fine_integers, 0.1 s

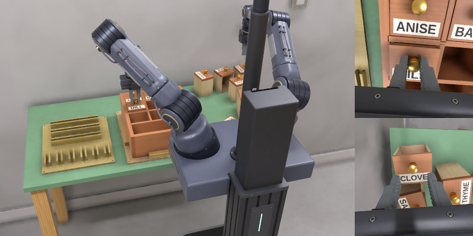R 667 -302 170, 0 0 -100, -99 -11 0, 40. L 453 299 143, 0 -1 -100, -1 -100 1, 18. Base. Camera -1039 509 1147, 78 -21 -59, -26 -97 0
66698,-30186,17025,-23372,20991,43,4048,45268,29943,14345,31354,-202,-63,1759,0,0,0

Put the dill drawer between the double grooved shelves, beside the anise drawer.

66672,-30203,17035,-23372,20991,46,4048,45172,29871,13260,31326,-196,-65,0,6,1,0
